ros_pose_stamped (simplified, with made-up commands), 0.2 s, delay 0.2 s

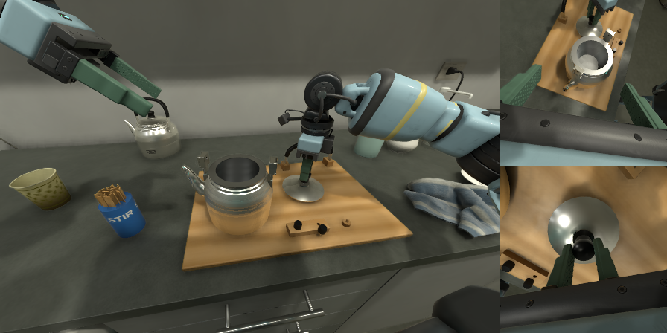R 495 -266 76, 0 -1 -100, 73 -68 1, 28. L 491 61 291, 4 -71 -70, -100 -7 0, 110. Base. Head -15 34. Camera 178 -23 347, 80 -21 -56, -26 -97 0
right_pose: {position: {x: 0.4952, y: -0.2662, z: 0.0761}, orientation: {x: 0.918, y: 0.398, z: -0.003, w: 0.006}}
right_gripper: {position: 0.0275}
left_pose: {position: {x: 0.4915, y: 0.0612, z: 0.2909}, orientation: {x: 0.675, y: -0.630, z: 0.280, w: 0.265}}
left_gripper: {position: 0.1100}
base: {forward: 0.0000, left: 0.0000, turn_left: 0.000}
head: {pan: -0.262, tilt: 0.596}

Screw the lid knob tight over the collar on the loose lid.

right_pose: {position: {x: 0.4953, y: -0.2660, z: 0.0680}, orientation: {x: 0.968, y: 0.250, z: -0.001, w: 0.007}}
right_gripper: {position: 0.0012}
left_pose: {position: {x: 0.4915, y: 0.0611, z: 0.2909}, orientation: {x: 0.674, y: -0.630, z: 0.280, w: 0.265}}
head: {pan: -0.262, tilt: 0.594}
